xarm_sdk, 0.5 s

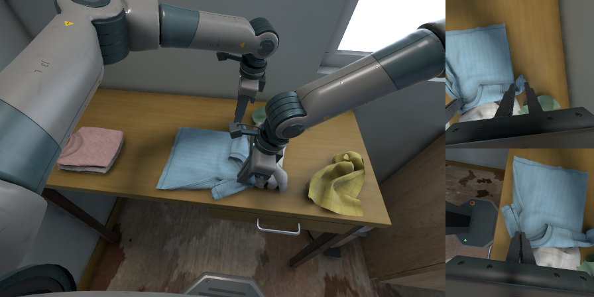R 441 -9 872, 0 26 -96, 100 0 0, 4. L 648 20 906, 0 14 -99, 100 0 0, 26. Base. Head 7 53. Camera 130 8 1414, 60 7 -80, 12 -99 0
right.set_servo_cartesian([440.7, -8.5, 872.5, -179.9, -15.2, 90.3])
right.set_gripper_position(26)
left.set_servo_cartesian([648.5, 20.0, 906.0, -179.9, -8.3, 89.9])
left.set_gripper_position(174)
base.move(0.0, 0.0, 0.0)
head.move(7.0, 52.7)

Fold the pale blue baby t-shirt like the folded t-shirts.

right.set_servo_cartesian([440.7, -8.3, 872.4, -179.9, -15.2, 90.3])
right.set_gripper_position(35)
left.set_servo_cartesian([632.8, 94.8, 931.7, -179.8, -2.3, 89.8])
left.set_gripper_position(154)
base.move(-0.1, -0.2, 0.0)
head.move(6.9, 52.6)
